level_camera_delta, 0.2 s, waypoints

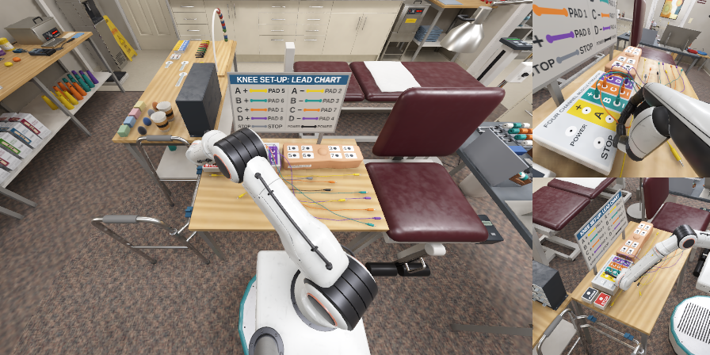R -140 802 657, -1 91 41, 100 1 0, 0, tips 25 58 155, 27 74 157, 9 64 89, -14 61 79, -31 59 72. Base. Head 0 54. Camera 864, 0 81 58, 100 0 0

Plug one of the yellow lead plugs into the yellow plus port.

R500500501500499500501t503520488i503481487m500500500r500500500l501499501 B500500500 E497498
